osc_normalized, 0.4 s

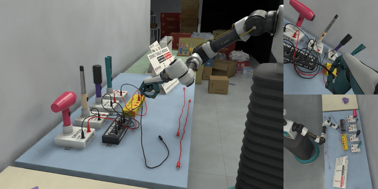R 331 -594 949, 2 -24 -97, 12 -96 24, 2, tips 18 34 107, 19 57 108, 6 45 62, -10 43 56, -22 42 51. Base. Camera 1298 6 1379, -79 -51 -34, -55 84 0

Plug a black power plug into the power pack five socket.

[0.180, -0.183, 0.097, -0.006, -0.413, -0.171, 1.00, 0.000, 0.000, 0.000, 0.000, 0.000, 0.000, 0.000, 0.000, 0.000, 0.000, 0.000, 0.000, 0.000, 0.000, 0.000, 0.000, 0.000, 0.000]
